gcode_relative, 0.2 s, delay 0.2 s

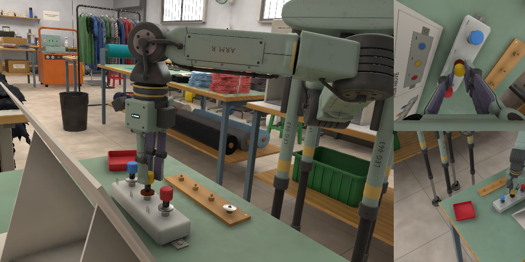R 723 -183 893, 0 0 -100, -99 -16 0, 21. Camera 1133 233 1143, -77 -58 -27, -61 79 7

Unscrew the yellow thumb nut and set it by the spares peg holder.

G91 G1 X0.0 Y0.0 Z0.0 A0.0 B0.0 C23.2 S15.1
